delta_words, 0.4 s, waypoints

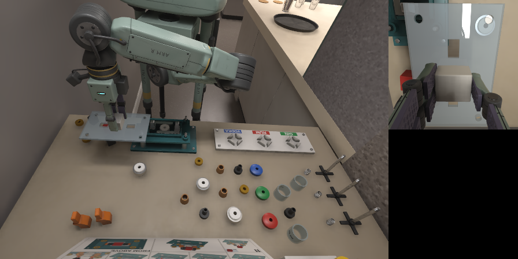R -185 406 400, -1 100 -1, 2 -1 -100, 40. Base. Camera 571, 7 73 68, 100 -9 0

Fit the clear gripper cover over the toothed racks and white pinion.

R right 30 away 13 tipaway 0 close 9 B500500500
